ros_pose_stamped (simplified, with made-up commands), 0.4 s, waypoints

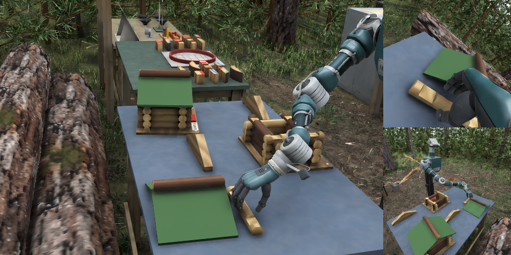R 632 186 46, 16 0 -99, 99 0 16, 44, tips 15 18 124, 21 76 125, 4 76 125, -13 77 121, -28 78 109. Base. Camera 1099 1201 789, -24 -88 -41, -97 24 4
pose: {position: {x: 0.6318, y: 0.1860, z: 0.0457}, orientation: {x: 0.704, y: 0.705, z: 0.057, w: 0.056}}
gripper: {position: 0.0435}
thumb: {thumb_x: 0.0152, thumb_y: 0.0177, thumb_z: 0.1242}
index: {index_x: 0.0208, index_y: 0.0763, index_z: 0.1254}
middle: {middle_x: 0.0041, middle_y: 0.0762, middle_z: 0.1254}
ring: {ring_x: -0.0126, ring_y: 0.0768, ring_z: 0.1214}
little: {little_x: -0.0278, little_y: 0.0785, little_z: 0.1094}
base: {forward: 0.0000, left: 0.0000, turn_left: 0.000}

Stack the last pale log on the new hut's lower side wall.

pose: {position: {x: 0.6320, y: 0.1863, z: 0.0213}, orientation: {x: 0.704, y: 0.706, z: 0.053, w: 0.057}}
gripper: {position: 0.0405}
thumb: {thumb_x: 0.0152, thumb_y: 0.0197, thumb_z: 0.1242}
index: {index_x: 0.0208, index_y: 0.0733, index_z: 0.1254}
middle: {middle_x: 0.0041, middle_y: 0.0732, middle_z: 0.1253}
ring: {ring_x: -0.0126, ring_y: 0.0738, ring_z: 0.1214}
little: {little_x: -0.0278, little_y: 0.0764, little_z: 0.1094}
base: {forward: -0.0005, left: -0.0007, turn_left: 0.000}
